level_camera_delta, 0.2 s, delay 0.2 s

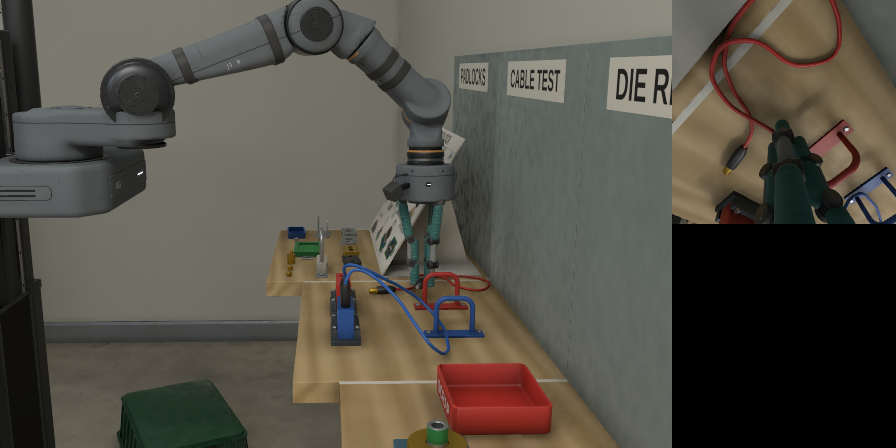R 153 358 1218, 0 100 -7, 100 -1 -2, 17. Camera 1252, 0 21 98, 100 0 0

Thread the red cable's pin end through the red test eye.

R512507496496459503483
